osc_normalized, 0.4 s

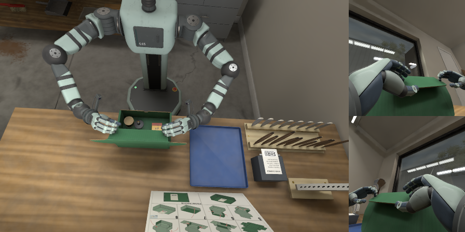R 608 -91 1034, 22 97 -14, 55 0 84, 34, tips 12 16 104, 17 62 106, 3 62 105, -10 58 102. L 612 94 1034, 21 -97 -14, -54 0 -84, 35, tips 13 -16 104, 17 -63 106, 3 -63 105, -10 -58 102. Base. Camera 855 89 1687, -41 6 -91, -1 100 7

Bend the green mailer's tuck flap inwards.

[-0.100, -0.436, 0.183, 0.002, 0.046, -0.003, 0.16, 0.000, 0.000, 0.000, 0.000, 0.000, 0.000, 0.000, 0.000, 0.000, -0.004, 0.030, 0.004, -0.105, 0.436, 0.178, 0.003, 0.052, 0.005, 0.14, 0.000, 0.000, 0.000, 0.000, 0.000, 0.000, 0.000, 0.000, 0.000, -0.002, -0.037, 0.006, 0.000, 0.000, 0.000]
